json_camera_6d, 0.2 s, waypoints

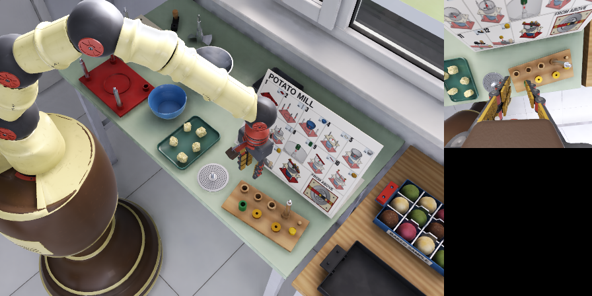R 86 59 1246, -2 51 86, 62 68 -39, 36. Base. Camera 1254, 0 -53 -85
{"arm": {"position": [0.086, 0.059, 1.246], "rotation": [0.781, -0.527, 0.336, 0.625, 0.676, -0.391], "gripper": 0.036}, "base": [0.000, 0.000, 0.000]}

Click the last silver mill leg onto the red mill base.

{"arm": {"position": [0.142, 0.095, 1.227], "rotation": [0.692, -0.612, 0.382, 0.722, 0.592, -0.359], "gripper": 0.036}, "base": [0.000, 0.001, 0.000]}
